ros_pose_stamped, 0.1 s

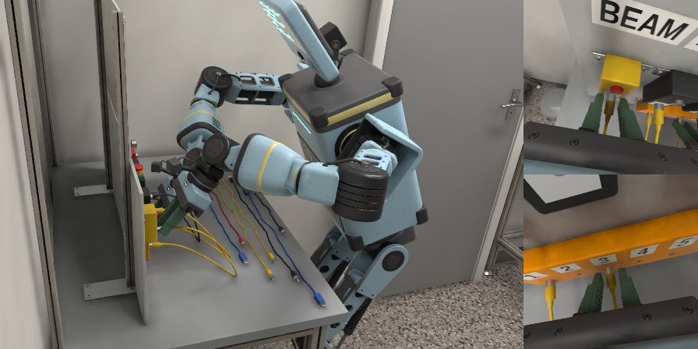R 584 99 92, 65 6 -76, 11 -99 1, 24. L 560 330 223, 62 5 -79, 10 -99 1, 24. Base. Camera 622 1333 848, -24 -87 -44, -97 23 7
right_pose: {position: {x: 0.5841, y: 0.0989, z: 0.0921}, orientation: {x: -0.936, y: -0.052, z: -0.347, w: 0.013}}
right_gripper: {position: 0.0242}
left_pose: {position: {x: 0.5601, y: 0.3295, z: 0.2225}, orientation: {x: -0.944, y: -0.052, z: -0.327, w: 0.011}}
left_gripper: {position: 0.0238}
base: {forward: 0.0000, left: 0.0000, turn_left: 0.000}

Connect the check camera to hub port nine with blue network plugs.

right_pose: {position: {x: 0.5821, y: 0.0989, z: 0.0932}, orientation: {x: -0.936, y: -0.052, z: -0.348, w: 0.013}}
left_pose: {position: {x: 0.5581, y: 0.3289, z: 0.2233}, orientation: {x: -0.943, y: -0.052, z: -0.328, w: 0.011}}
left_gripper: {position: 0.0244}
base: {forward: -0.0005, left: -0.0001, turn_left: 0.000}
